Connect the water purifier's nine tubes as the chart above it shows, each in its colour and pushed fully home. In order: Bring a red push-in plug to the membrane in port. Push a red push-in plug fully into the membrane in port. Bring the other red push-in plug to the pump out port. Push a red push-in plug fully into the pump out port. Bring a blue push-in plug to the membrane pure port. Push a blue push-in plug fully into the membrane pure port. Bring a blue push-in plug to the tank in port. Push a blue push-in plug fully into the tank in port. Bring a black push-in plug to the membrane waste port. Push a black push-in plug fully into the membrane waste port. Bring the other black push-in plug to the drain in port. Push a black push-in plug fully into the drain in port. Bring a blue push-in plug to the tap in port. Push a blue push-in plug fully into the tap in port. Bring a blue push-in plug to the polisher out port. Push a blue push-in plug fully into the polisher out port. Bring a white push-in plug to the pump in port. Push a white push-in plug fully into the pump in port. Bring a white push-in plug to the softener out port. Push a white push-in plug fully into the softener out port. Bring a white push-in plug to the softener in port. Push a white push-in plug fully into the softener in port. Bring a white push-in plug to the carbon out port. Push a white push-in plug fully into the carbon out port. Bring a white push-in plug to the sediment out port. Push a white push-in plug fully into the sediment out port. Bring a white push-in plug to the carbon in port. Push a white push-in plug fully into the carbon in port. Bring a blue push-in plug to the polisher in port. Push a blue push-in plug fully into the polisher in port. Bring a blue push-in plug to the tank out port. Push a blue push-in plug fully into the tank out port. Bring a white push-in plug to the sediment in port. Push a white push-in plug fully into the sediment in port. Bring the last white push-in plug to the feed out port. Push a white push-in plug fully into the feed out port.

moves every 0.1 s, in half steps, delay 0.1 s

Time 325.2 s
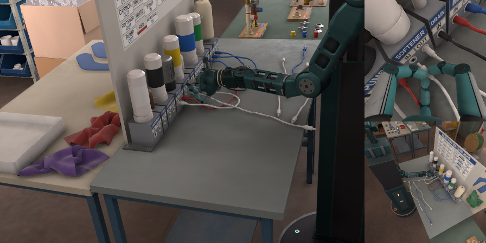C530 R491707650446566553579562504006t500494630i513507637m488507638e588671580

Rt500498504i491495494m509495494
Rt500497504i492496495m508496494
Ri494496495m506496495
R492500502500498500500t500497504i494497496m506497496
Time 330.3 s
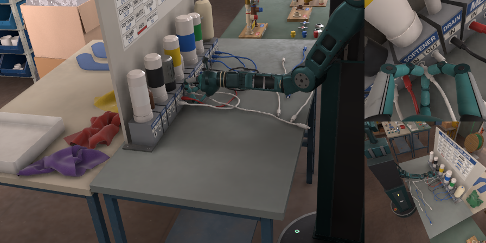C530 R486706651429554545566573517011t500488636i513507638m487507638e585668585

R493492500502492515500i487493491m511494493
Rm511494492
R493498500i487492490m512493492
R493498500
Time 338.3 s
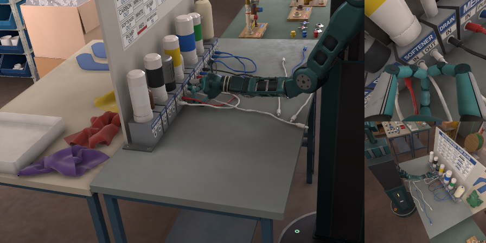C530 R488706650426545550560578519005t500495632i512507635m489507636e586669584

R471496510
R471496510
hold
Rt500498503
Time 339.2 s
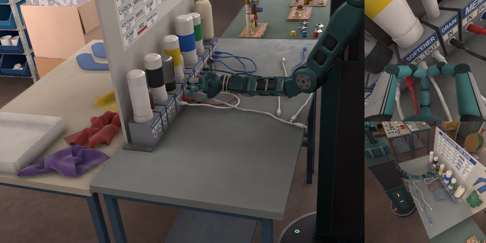C530 R487705650426545549560578519005t500493634i512507636m489506637e586669584

R542456460479506508500t500489502i505503500m494503500
R524456447463512515500
R494466440447516519500t500497500m495503501
R473480440438516521500m496502500
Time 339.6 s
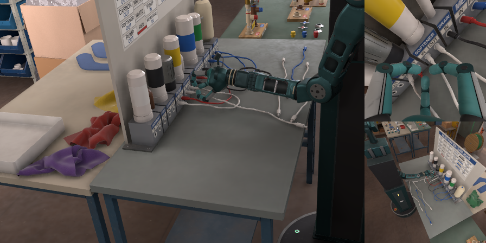C530 R493697641425549544554584499020t500481637i516509636m484509636e595674575

R469488442439516520500m499501500
R478492454454512515500m501500500
R490490471471508510500
R494494478480506507500
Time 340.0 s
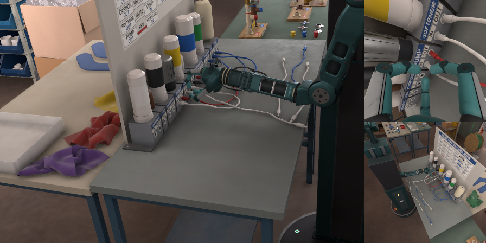C530 R487695630422554531542582461022t500481636i517510637m483510637e596675570

R493498480481504505500
R491500480481504505500
R491498480479504504500
R486496468468508507500
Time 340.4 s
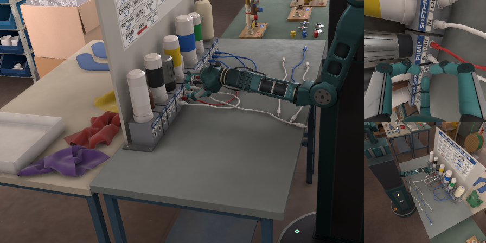C530 R486694626421555526536577448022t500481636i517510637m483510637e595675569

R481494449452512511500
R476494435440516515500
R474496431435518515500
R472496430436518513500
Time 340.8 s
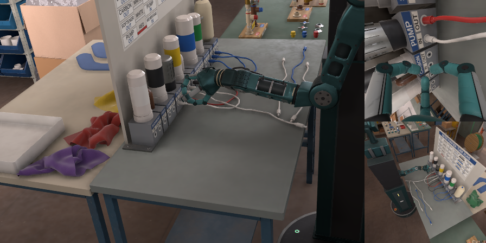C530 R481693614417555513524555420022t500481636i517510637m483510637e594675567

R473496428436518511500
R474496426436520511500
R473496424435520508500
R474496422436520506500
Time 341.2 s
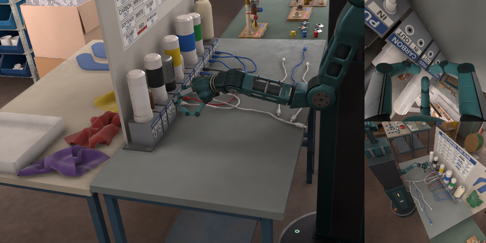C530 R476692598414550500507513401022t500481636i517510637m483510637e591674565

R473496421436522506500
R475498417435522503500
R474498415437524500500
R475498413437524497500
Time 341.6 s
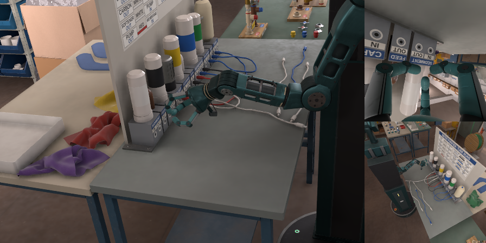C530 R470691581411545492492466406022t500481636i517510637m483510637e585672562

R476498411438526495500
R480500409438528491500
R485502405440528488500
R490502403441528486500
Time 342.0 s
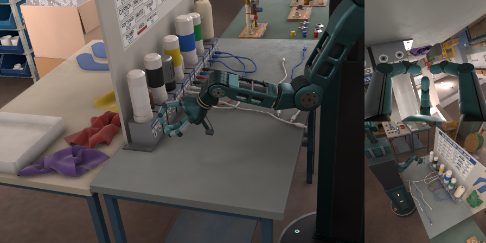C530 R465691561411544490472430435022t500481636i517510637m483510637e577669558

R497504403441530481500
R504506403444532476500
R512508402446532473500
R522510401448534469500
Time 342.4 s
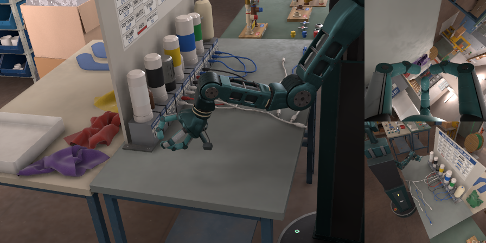C530 R465693540415552491451416477022t500481636i517510637m483510637e569665552

R529512404450534466500
R540514405455532462500
R550514409458532457500
R559514412460532453500
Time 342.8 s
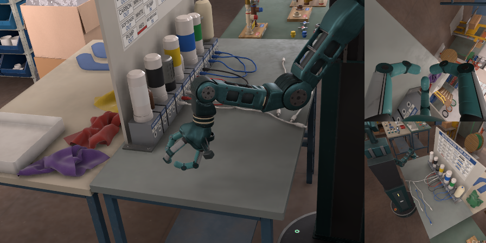C530 R473696519429569489430431519022t500481636i517510637m483510637e564660546

R566514416464530451500
R574512423466528447500
R581512427468528444500
R585508432472526441500
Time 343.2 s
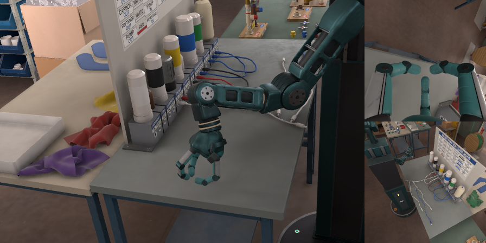C530 R489699501455588482419469550022t500481636i517510637m483510637e561657541

R589506437475522441500
R593504441476520439500
R597504446477518437500
R598502449478516436500
